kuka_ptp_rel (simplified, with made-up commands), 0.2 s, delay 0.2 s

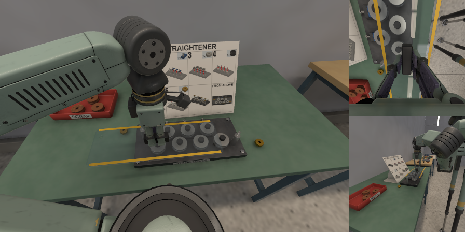R joints -85 113 52 139 47 95 27, 464 14 156, 0 0 -100, -100 1 0, 22. Torso joints 619. Base. Head -7 49. Camera 234 -9 496, 66 -8 -75, -12 -99 0

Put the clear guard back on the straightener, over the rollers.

PTP_REL {A1 9.59, A2 -1.13, A3 3.71, A4 -2.89, A5 3.84, A6 0.47, A7 -5.65}
GRIP(12.0)
